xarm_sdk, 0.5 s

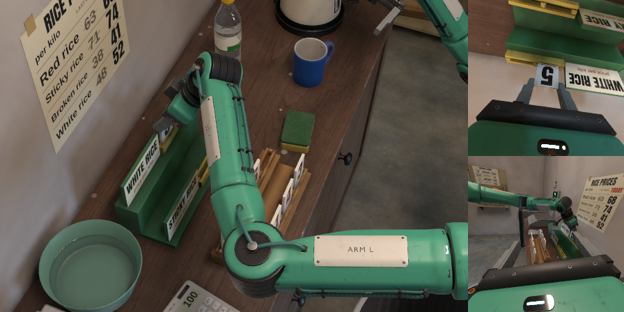R 444 -255 309, 32 95 -7, 92 -29 28, 110. L 755 24 169, 56 -3 -83, 6 100 1, 49. Camera 306 908 1316, 20 -58 -79, -95 -33 0
right.set_servo_cartesian([444.1, -255.4, 309.1, 104.1, -73.5, 147.9])
right.set_gripper_position(850)
left.set_servo_cartesian([754.9, 24.4, 168.9, 179.4, 34.3, 176.1])
left.set_gripper_position(377)

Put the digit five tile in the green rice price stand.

right.set_servo_cartesian([444.0, -255.4, 309.1, 104.3, -73.4, 147.8])
left.set_servo_cartesian([753.9, 24.3, 167.9, 179.5, 34.3, 176.1])
left.set_gripper_position(493)
